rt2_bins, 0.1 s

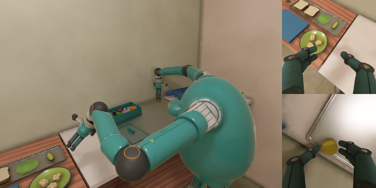R 428 -648 52, -1 0 -100, -10 99 0, 48, tips 0 -33 146, 12 32 147, -12 32 147. L 545 329 197, 64 -1 -77, -1 -100 1, 60, tips 0 39 146, 12 -39 147, -12 -38 147. Base. Camera -18 896 689, 35 -87 -35, -93 -35 -6

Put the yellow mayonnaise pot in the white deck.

0 128 128 128 128 128 128 167 128 132 128 128 124 128 128 125 128 128 128 128 128 128 128 132 128 128 128 128 128 128 128 128 128 128 128 128
